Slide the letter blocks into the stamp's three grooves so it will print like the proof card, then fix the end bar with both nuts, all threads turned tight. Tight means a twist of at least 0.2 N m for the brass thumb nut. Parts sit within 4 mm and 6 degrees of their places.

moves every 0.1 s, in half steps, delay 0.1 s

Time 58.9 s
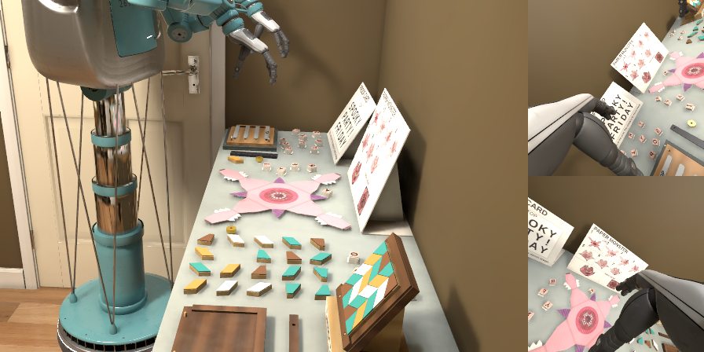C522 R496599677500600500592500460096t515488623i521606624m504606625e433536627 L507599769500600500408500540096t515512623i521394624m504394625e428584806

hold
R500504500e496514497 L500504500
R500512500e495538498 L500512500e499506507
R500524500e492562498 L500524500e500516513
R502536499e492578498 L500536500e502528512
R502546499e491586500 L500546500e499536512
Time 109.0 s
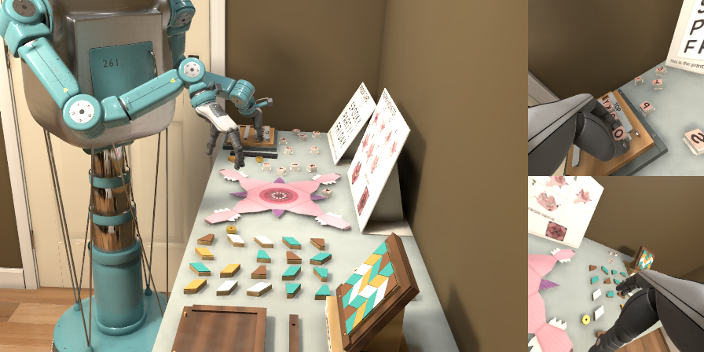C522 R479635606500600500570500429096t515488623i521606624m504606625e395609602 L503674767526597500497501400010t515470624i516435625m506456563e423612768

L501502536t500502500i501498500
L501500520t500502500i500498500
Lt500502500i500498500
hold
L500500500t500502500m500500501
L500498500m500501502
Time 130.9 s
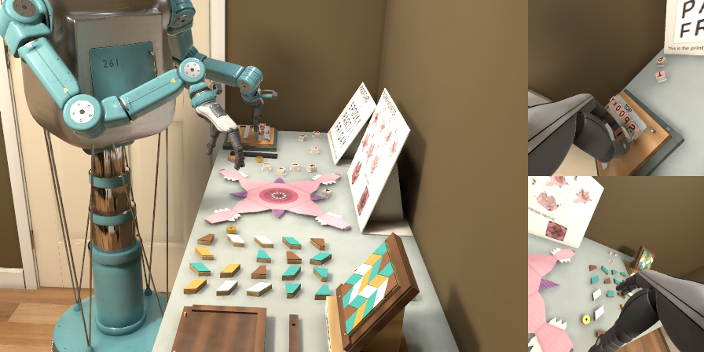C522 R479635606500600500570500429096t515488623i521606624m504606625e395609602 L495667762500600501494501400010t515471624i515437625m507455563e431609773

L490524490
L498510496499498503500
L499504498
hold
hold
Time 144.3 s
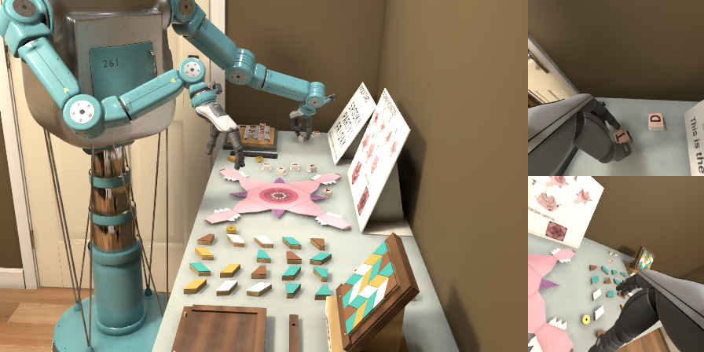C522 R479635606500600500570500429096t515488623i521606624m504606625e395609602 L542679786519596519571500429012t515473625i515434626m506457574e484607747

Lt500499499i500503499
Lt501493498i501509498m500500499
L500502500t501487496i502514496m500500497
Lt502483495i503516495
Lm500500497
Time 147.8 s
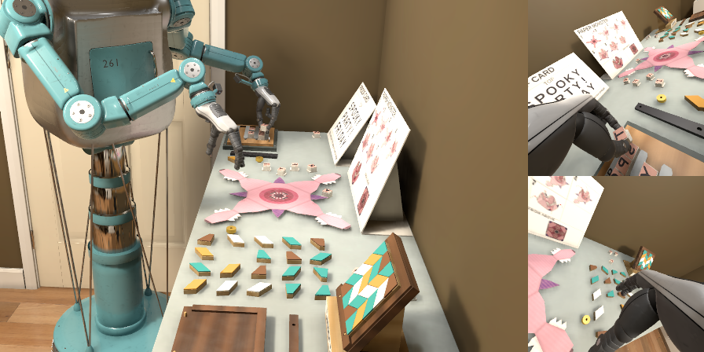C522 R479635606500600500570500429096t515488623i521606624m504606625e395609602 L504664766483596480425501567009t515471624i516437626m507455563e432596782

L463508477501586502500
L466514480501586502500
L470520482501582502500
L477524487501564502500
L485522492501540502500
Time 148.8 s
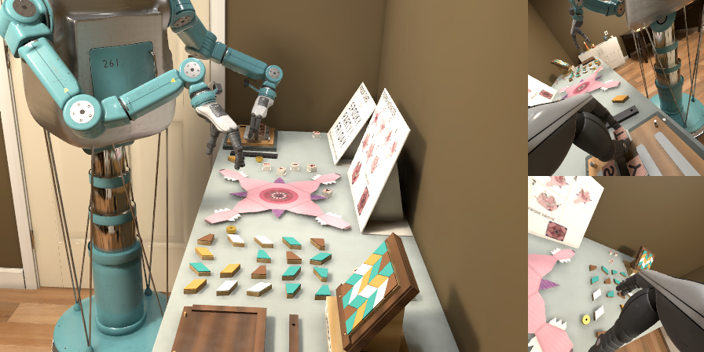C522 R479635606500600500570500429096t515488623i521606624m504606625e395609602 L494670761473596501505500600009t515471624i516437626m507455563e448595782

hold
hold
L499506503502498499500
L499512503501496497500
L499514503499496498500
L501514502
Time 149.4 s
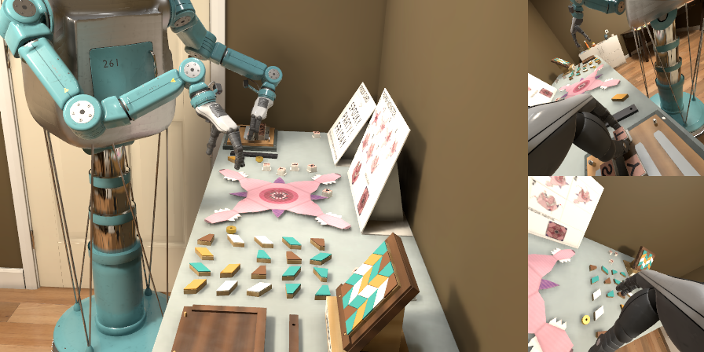C522 R479635606500600500570500429096t515488623i521606624m504606625e395609602 L494672761474596501503500600009t515471624i516437626m507455563e448596781

L501512502
L501510506
L500506513
L501506522t502488497i501512496
L501506536t500496499i500504499
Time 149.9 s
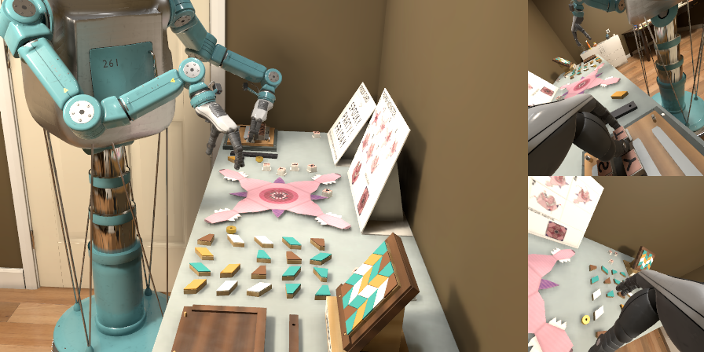C522 R479635606500600500570500429096t515488623i521606624m504606625e395609602 L494673763474597500502500600009t516470624i516437626m507455563e449597781

L500504543t499501500i500499500
L500504543t499502500
L501502536t500502500i501499500
L501500520t500502500i500498500
Lt500504500i500496500
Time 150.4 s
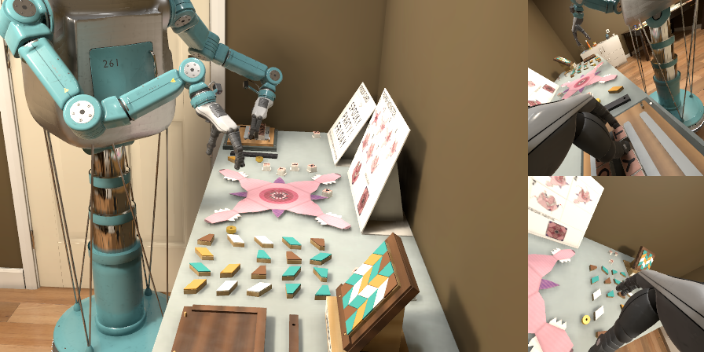C522 R479635606500600500570500429096t515488623i521606624m504606625e395609602 L494674772474597500502500600013t515473624i516435626m507455563e452596780

hold
Lt500502500m500500502
Lm500501504
Lm500501505
L500498500m500501505
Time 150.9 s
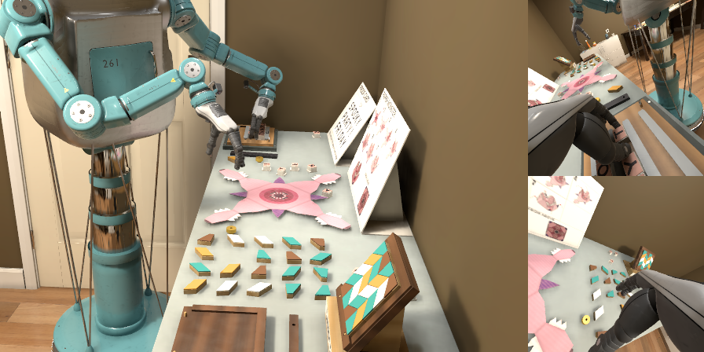C522 R479635606500600500570500429096t515488623i521606624m504606625e395609602 L494674773474597501502500600017t515476624i516431626m507456566e452596780

L500488500
L502474499t500502500i499498500m500500504
L509458488500496500500m500500504e492476515
L522448473500492500500m500500502
L541462449500490500500m500500502
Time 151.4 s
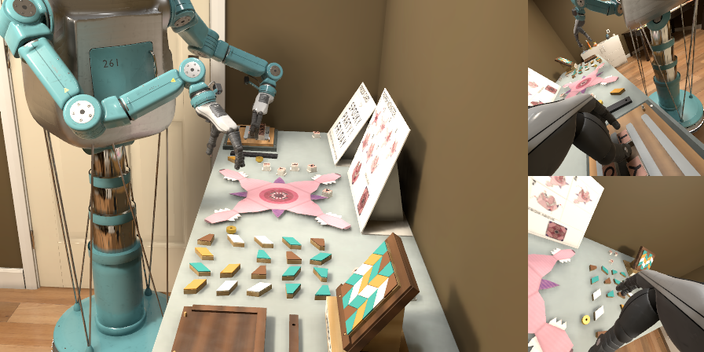C522 R479635606500600500570500429096t515488623i521606624m504606625e395609602 L496667771474597500500500600019t515477624i515429626m507457573e450592783

L557482429500486500500
L567494418500484500500
L567498418500484500500
L566500419499486498500
L566500419497484499500e548512474
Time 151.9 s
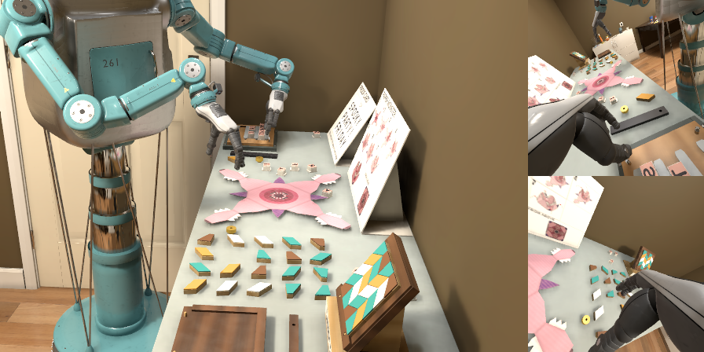C522 R479635606500600500570500429096t515488623i521606624m504606625e395609602 L511663752474596498488499599020t515478624i515429626m507457574e459595778

L567500418499484498500e551508473
L567500418500484500500
L566500417499484498500
L566500419499484498500
L566500419499484498500
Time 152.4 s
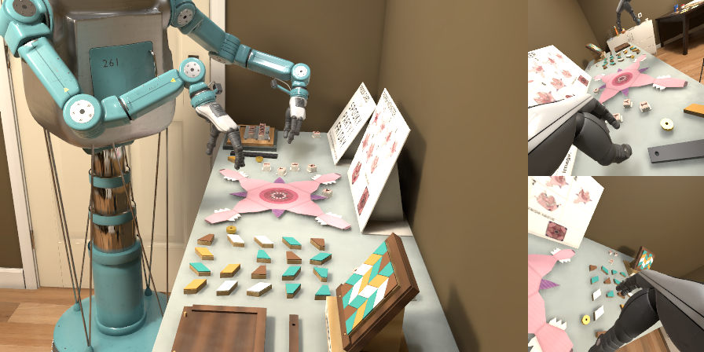C522 R479635606500600500570500429096t515488623i521606624m504606625e395609602 L529664729475596494474500596020t515478624i515429626m507457574e473598769

L566504419499484498500
L559522428499484498500
L547540440499486498500
L528544462499490498500
L514536483
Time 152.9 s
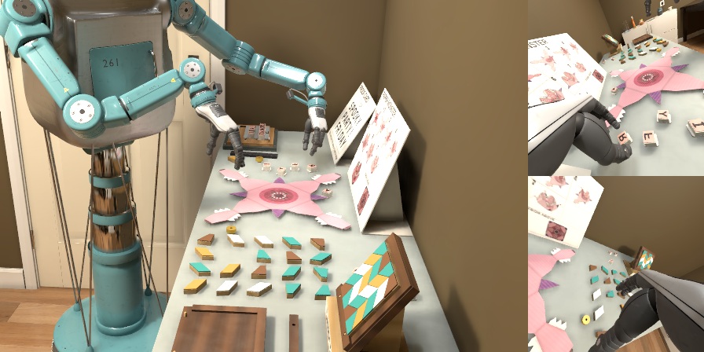C522 R479635606500600500570500429096t515488623i521606624m504606625e395609602 L544669711476596490461500592020t515478624i515429626m507457574e483604754

L504522495502498499500
L500512500
hold
hold
hold
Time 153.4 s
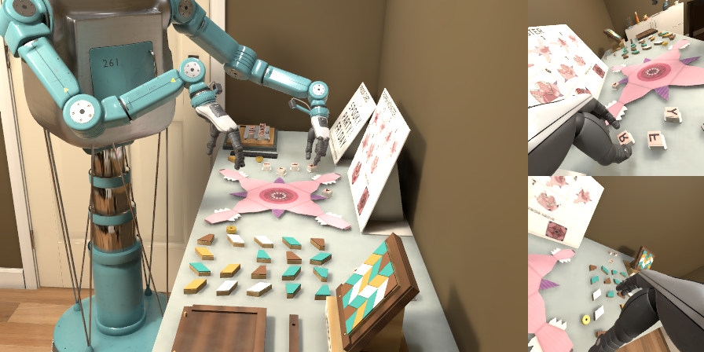C522 R479635606500600500570500429096t515488623i521606624m504606625e395609602 L545673710476597490460500592020t515478624i515429626m507457574e484605751

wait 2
L502512495500496500500
L503526489499494498500t500497500i500505499
L501532490t500492500i500507499
L500526496t500490500i500506500
L500516500500500500500t500496500i500504500
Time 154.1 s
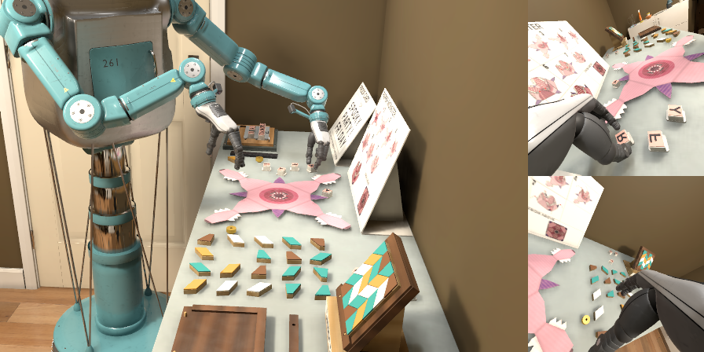C522 R479635606500600500570500429096t515488623i521606624m504606625e395609602 L545678708477597489457500590012t515473624i515434625m507457574e484607748

Lt500501500i500499500
Lt500496498i501506498
Lt501489497i502511497m500500497
Lt501485496i502515496
Lm500500497
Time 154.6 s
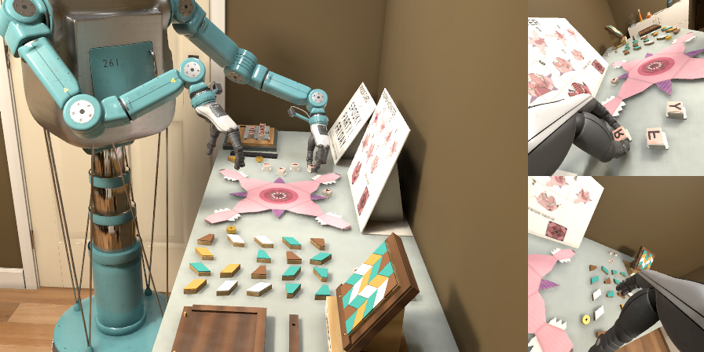C522 R479635606500600500570500429096t515488623i521606624m504606625e395609602 L545680708477597489457500590009t515470624i516436625m507457572e484607747

Lt501486496m500500497
Lm500500497
L500498500m500500497
L500486500m500500497
L500470500
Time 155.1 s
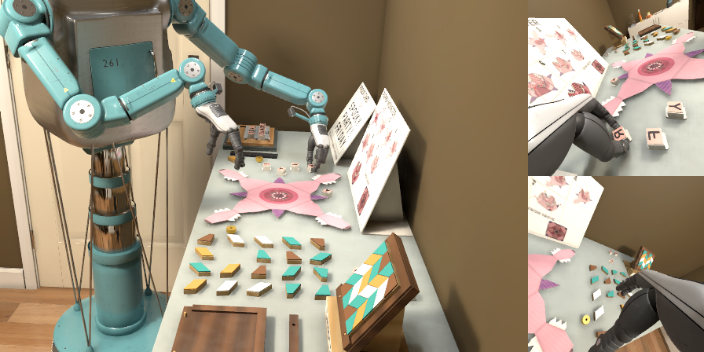C522 R479635606500600500570500429096t515488623i521606624m504606625e395609602 L545678708477597489457500590008t515470624i515436625m507457567e484607748

L498450501500502500500m500500497
L493436508500506500500
L474438528500512500500
L453452548498516501500m500499498e472468567
L438472563498516501500
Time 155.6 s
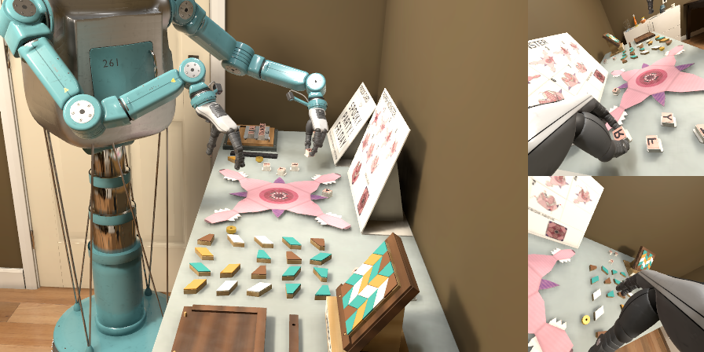C522 R479635606500600500570500429096t515488623i521606624m504606625e395609602 L540664714477597491464500593008t515470624i515436625m507456564e480601761

L432490568499518503500
L429500570499518503500
L429502570500518500500
L427502571500518500500
L427500571501518502500
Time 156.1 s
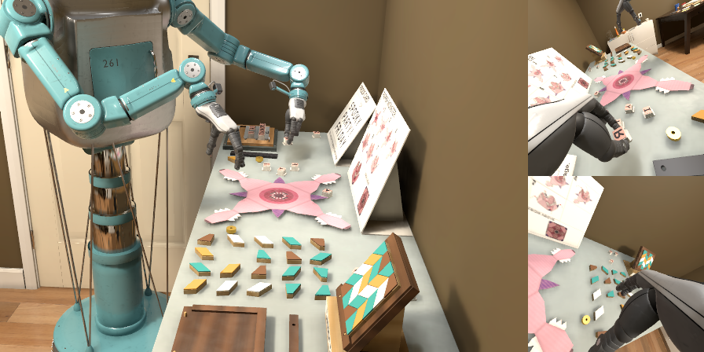C522 R479635606500600500570500429096t515488623i521606624m504606625e395609602 L521663732476597494480501598009t515470624i515436625m507456563e466597774

L430500572501518502500
L430502572501518502500
L429502570500518500500
L430502569500518500500
L435512565499516503500e462484518
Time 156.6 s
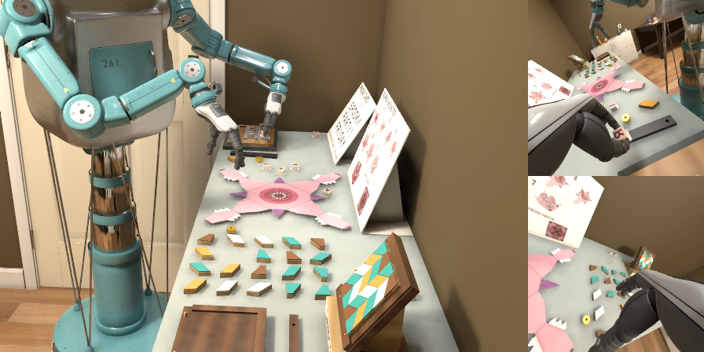C522 R479635606500600500570500429096t515488623i521606624m504606625e395609602 L502663752476597498496501600009t515470624i515436625m507456563e451594782

L444526557499514503500
L462532539501512502500
L481528519
L494518506
L498510501
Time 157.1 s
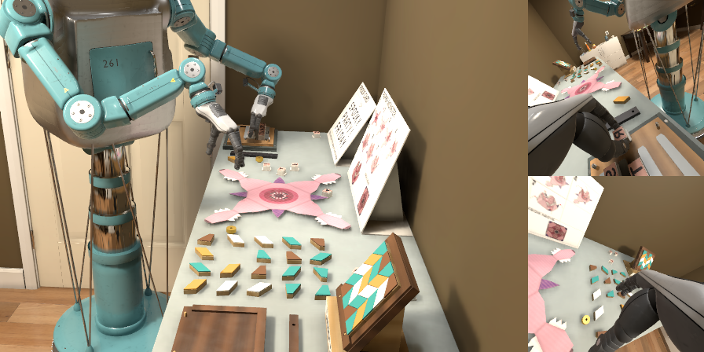C522 R479635606500600500570500429096t515488623i521606624m504606625e395609602 L494670760475597500504501600009t515470624i515436625m507456563e447594783

hold
hold
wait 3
L499504503
L500510504
L500514504
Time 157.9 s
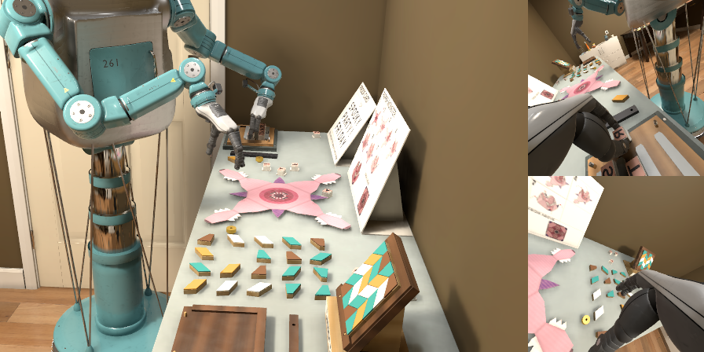C522 R479635606500600500570500429096t515488623i521606624m504606625e395609602 L493671761475597500504501600009t515470624i515436625m507456563e448594782

L502514504500498500500
L502512504
L499510507
L500506513
L501504522t501490497i502511497m500499500
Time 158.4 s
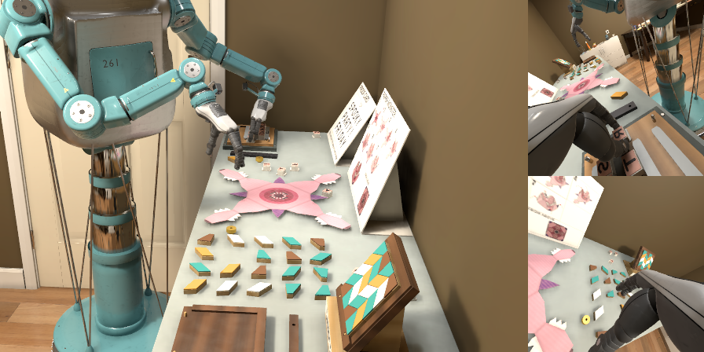C522 R479635606500600500570500429096t515488623i521606624m504606625e395609602 L494673762475597500503501600009t515470624i515436625m507456563e449596781

L501504536t500497499i500504499m500499500
L500504543t500501500i500499500m500501500
L501502540t500501500i500499500m500501500
L500502534t500502500i500499500
L501500520t500503500i500498500
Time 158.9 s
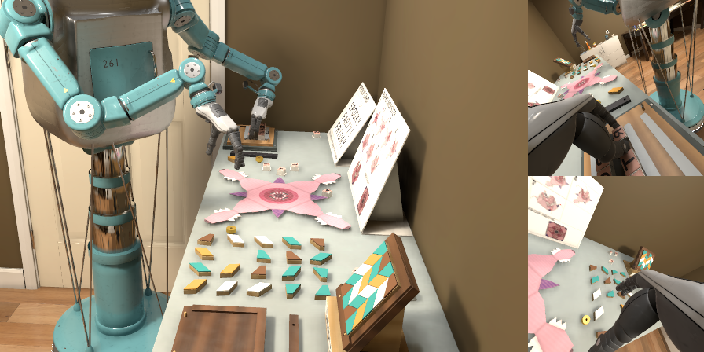C522 R479635606500600500570500429096t515488623i521606624m504606625e395609602 L494674772475597500503501600011t515471624i515434625m507456563e451595781

Lt500503500i500498500
hold
Lm500500503
L501496502t500501500m500500504
L501478502m500500504
L500458500m500500503
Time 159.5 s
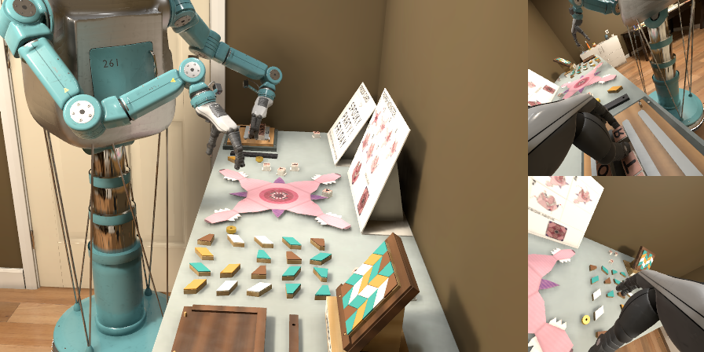C522 R479635606500600500570500429096t515488623i521606624m504606625e395609602 L494673773475597500503501600015t515474624i515432625m507456566e451594782

L497452499i500499500m500501504
L498458501m499500505
L500476500t500501501m499500505
Lm500500502
Lm500500502
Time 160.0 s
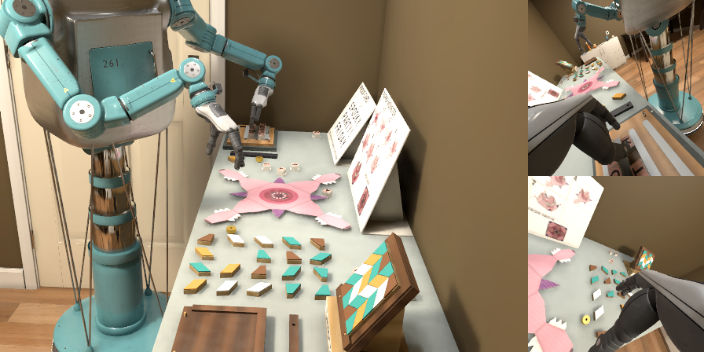C522 R479635606500600500570500429096t515488623i521606624m504606625e395609602 L494663773475597500503500600017t515476625i515431625m506457572e448590785

L500500500
hold
B505496500
Lm500500501 B513490500
B521483500
B529476500
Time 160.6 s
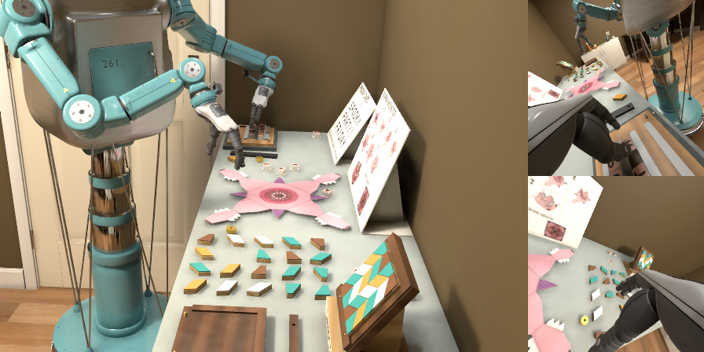C522 R479634602500600500570500429096t515488623i521606624m504606625e396609595 L495664769475597500503501600017t515476625i515431625m506457574e449590778

B537470501
B542466501
B546463501
B549461500
B550460500
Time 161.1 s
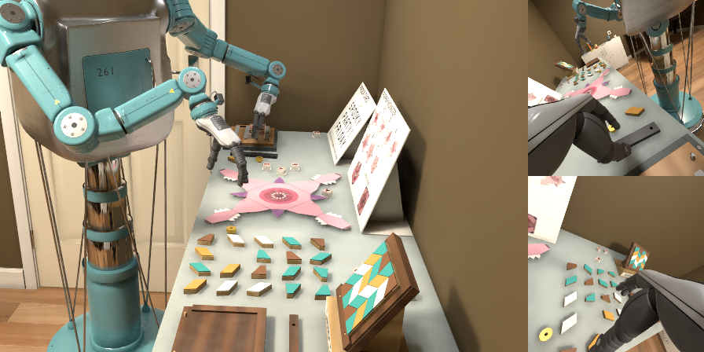C522 R482635574500600500570500429096t515488623i521606624m504606625e399609565 L497663740475597500503501600017t515476625i515431625m506457574e452590748

B550460501
B548461501
B544464501
B539468500
B533474500
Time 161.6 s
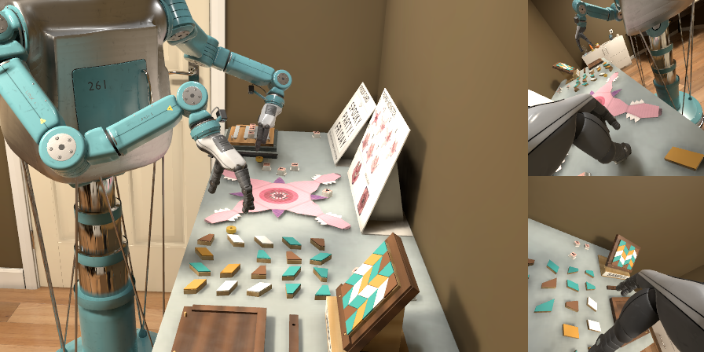C522 R486635540500600500570500429096t515488623i521606624m504606625e402609532 L500663706475597500503500600017t515476625i515431625m506457574e455590716

B525480500
B517486501
B509493500
hold
hold
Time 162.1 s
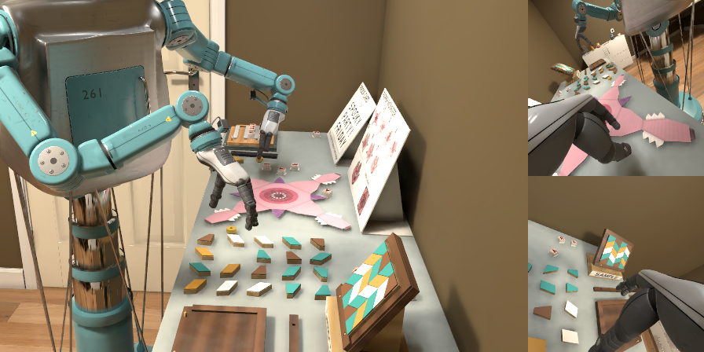C522 R487635527500600500570500429096t515488623i521606624m504606625e404609522 L502663693475597500503500600017t515476625i515431625m506457574e456590705

hold
hold
hold
hold
hold
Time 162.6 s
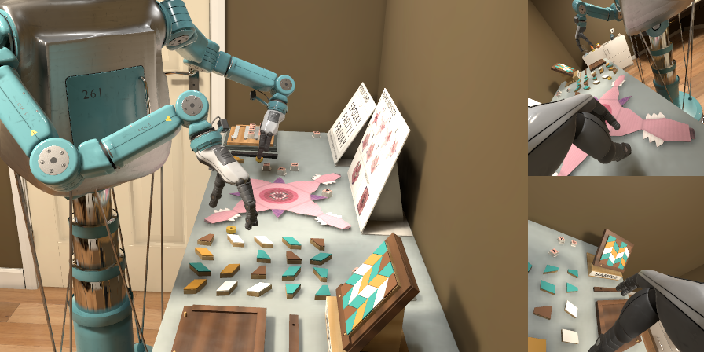C522 R487635527500600500570500429096t515488623i521606624m504606625e404609522 L502663693475597500503501600017t515476625i515431625m506457574e456590705

L511500492499494498500t500502500i500498500
L526500481500486496500
L542500468502476495500
L553500460501470493500
L560500456501468490500
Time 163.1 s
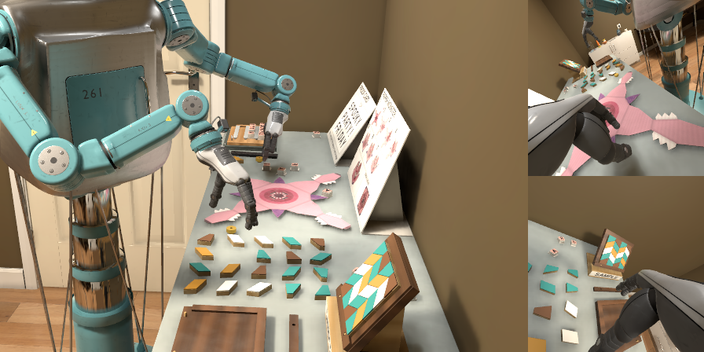C522 R487635527500600500570500429096t515488623i521606624m504606625e404609522 L508664689477597498490500600020t515477625i515429625m506457574e456592704

L562500455501466490500
L562500455501466490500
L561500453503466489500
L561500453504466491500e508508494
L561500453504466491500
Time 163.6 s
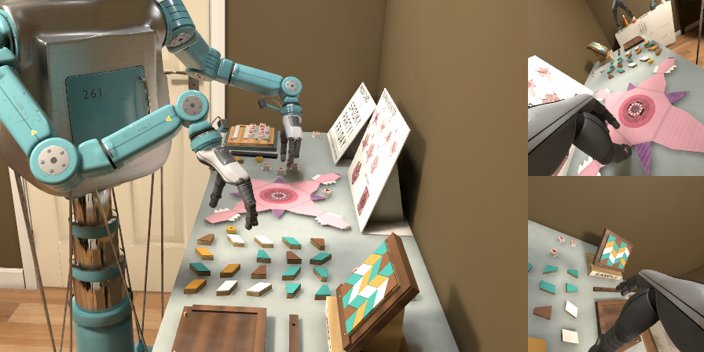C522 R487635527500600500570500429096t515488623i521606624m504606625e404609522 L525664676487599494460500592020t515478625i515429625m506457574e458596701

L564500454504466491500
L561502453504466491500
L561502453504466491500
L559508454507466492500
L553522460507466492500
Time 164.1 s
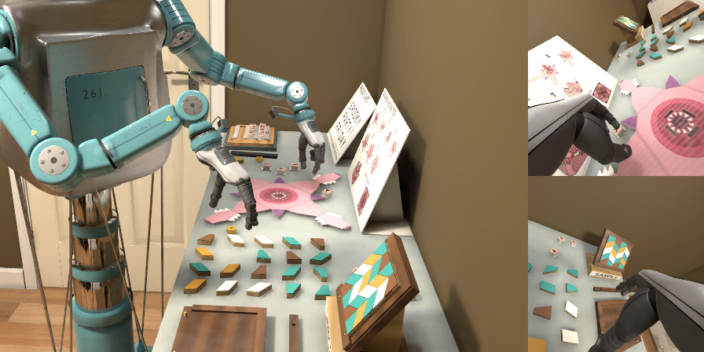C522 R487635527500600500570500429096t515488623i521606624m504606625e404609522 L542664664495600496434500575020t515478625i515429625m506457574e464599698

L542536468505470493500
L525540480504478495500
L510532490504488498500
L503520496502494499500
L500508500
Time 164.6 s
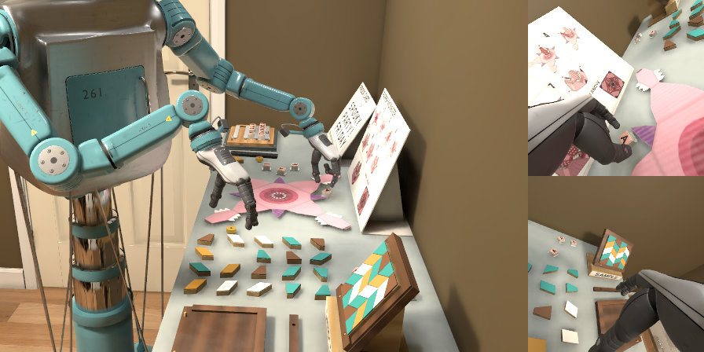C522 R487635527500600500570500429096t515488623i521606624m504606625e404609522 L550672658500600500420500560020t515478625i515429625m506457574e467603693

hold
hold
hold
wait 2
L506508499
L511516499500498500500
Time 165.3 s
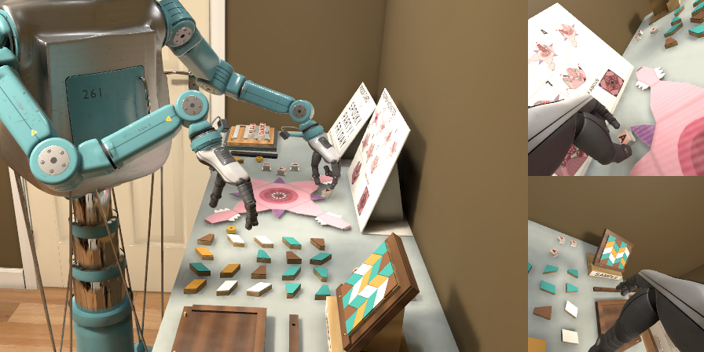C522 R487635527500600500570500429096t515488623i521606624m504606625e404609522 L550673658500600500420500560020t515478625i515429625m506457574e467604693

L512522501
L507526501500498500500t501495500i500503500
L504524500t501493500i500508500
L502516499i500510500
L500508500t500494500i500505500
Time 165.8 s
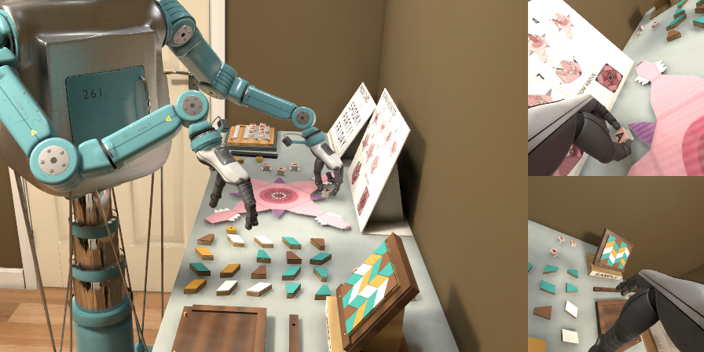C522 R487635527500600500570500429096t515488623i521606624m504606625e404609522 L552679658500600500419500559012t515473625i515433626m506457574e469606690

Lt500499500i500501500
Lt500493498i501506498m500500499
L500502500t501488496i502512496m500500497
Lt501484495i502516495
Lm500500497
Lt501484495m500500497
Lm500500497
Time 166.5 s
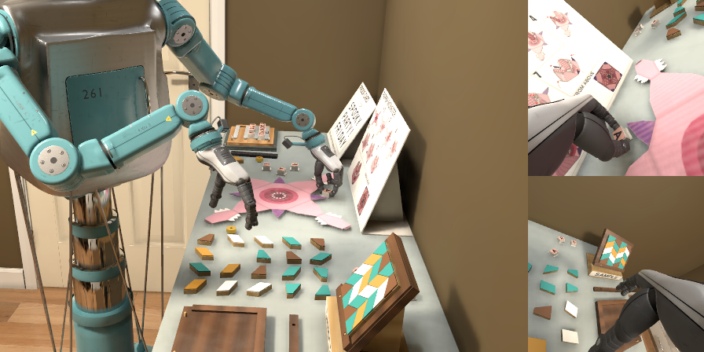C522 R487635527500600500570500429096t515488623i521606624m504606625e404609522 L552679658500600500419500559008t515470624i515437625m506457570e469606690

L500498500m500500497
L500488500
L500470500500498500500m500500497
L500446500500490500500
L496430509500480500500m500500497
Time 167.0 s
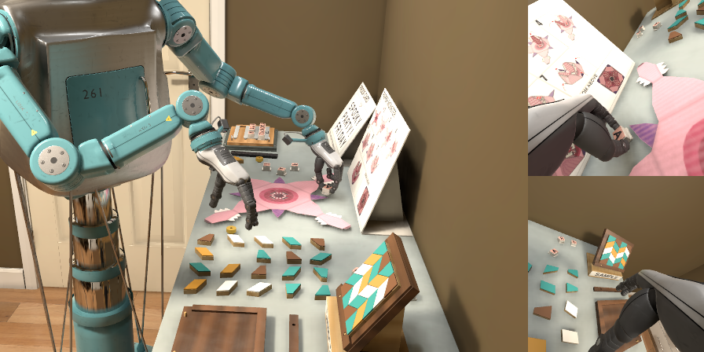C522 R487635527500600500570500429096t515488623i521606624m504606625e404609522 L552673658500600500417500556008t515470624i515436625m507456566e468604692

L478434539500464500500
L457448573500448500500
L444470598500440500500t501485496i503516495m500499498
L439490610500438500500
L436500614500436500500
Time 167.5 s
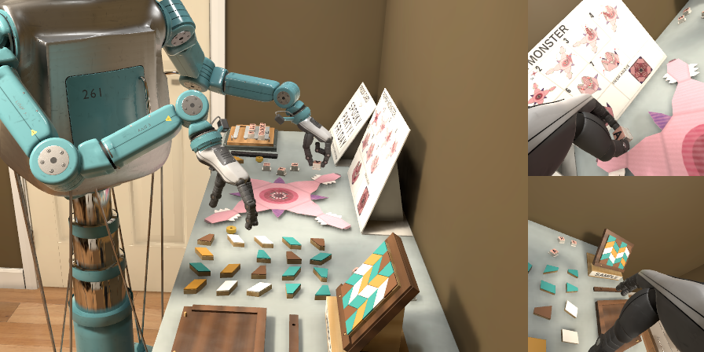C522 R487635527500600500570500429096t515488623i521606624m504606625e404609522 L541662677500600500401500515009t515470624i516437625m507456563e448603698

L435502612500436500500
L435502612501438502500
L435504612501438502500
L435504612501438502500
L435502612501436502500
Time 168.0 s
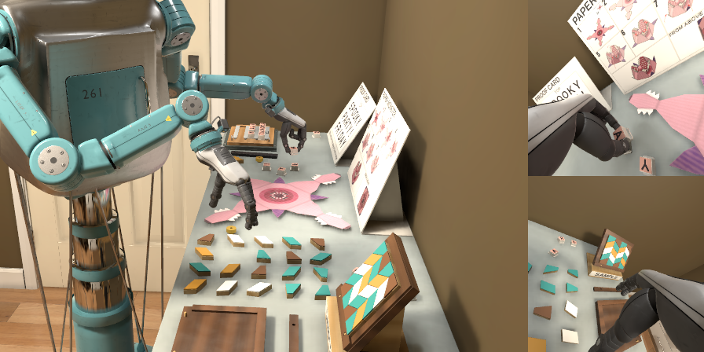C522 R487635527500600500570500429096t515488623i521606624m504606625e404609522 L525662707500600499409500459009t515470624i516437625m507455563e430608693

L435502612501436502500
L437504611501438502500
L437504611500438500500
L437502611502438499500
L435502612501438502500
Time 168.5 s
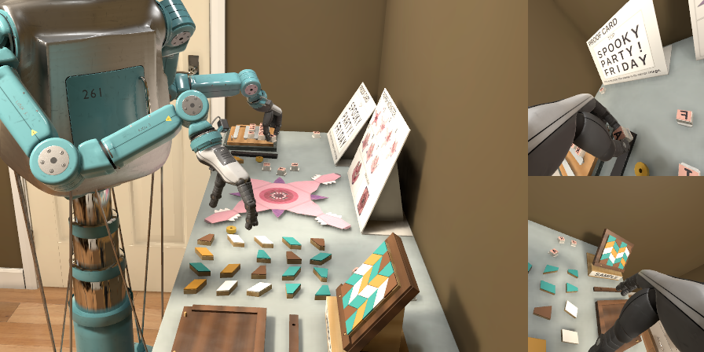C522 R487635527500600500570500429096t515488623i521606624m504606625e404609522 L508662737501600499446500416009t515470624i516437625m507455563e426610689

L436506609501438502500
L446520597501442502500
L455532581501448502500
L471538552501464502500
L485536524501480502500
